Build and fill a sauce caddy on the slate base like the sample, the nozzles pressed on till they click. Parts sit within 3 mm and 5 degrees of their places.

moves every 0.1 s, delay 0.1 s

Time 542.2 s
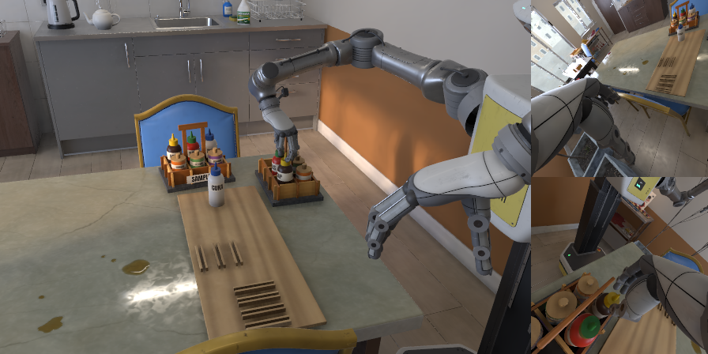C529 R520648572502600501553500415034t515526634i526576636m507576635r489546562e583575608 L552584360500600500594500465104t509510633i525388635m507387635r489387631e633588311

R492478497499508501500t500499500r500499506
R487486496499513502500r500499505
R483493495499516502500r500498505
R481497494499518503500
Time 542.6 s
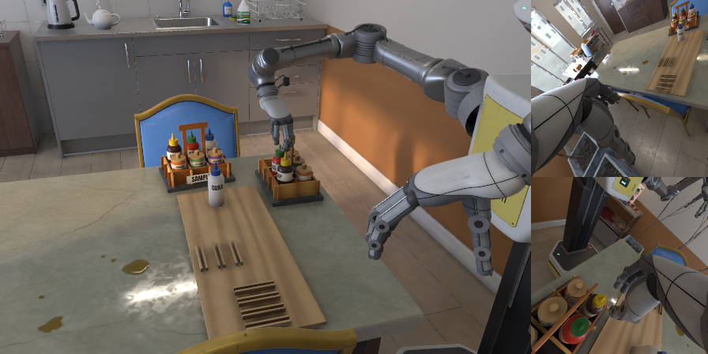C529 R514642571500600500538500408035t514525634i526576636m507576635r489544570e584573608 L552584360500600500594500465104t509510633i525388635m507387635r489387631e633588311

R480499493498519503500i500499500
R480499493499520504500
R480500493499520504500
R480500493500520504500
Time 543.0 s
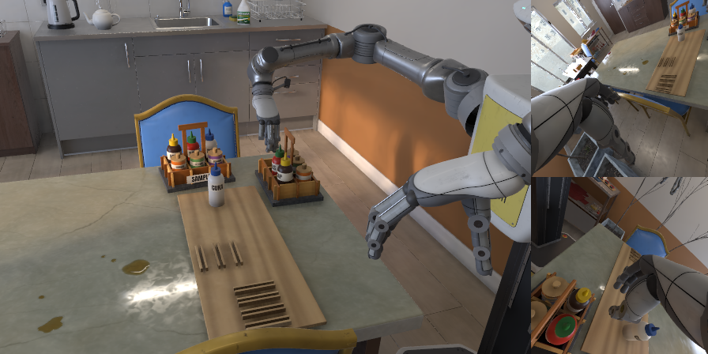C529 R504642568495600499508500400035t514525634i525575636m507576635r489543571e584573608 L552584360500600500594500465104t509510633i525388635m507387635r489387631e633588311

R479500493500520504500e499497499
R479499493500519504500e500497499
R480499492500519505500e499497499
R480500492501520505500e499497499
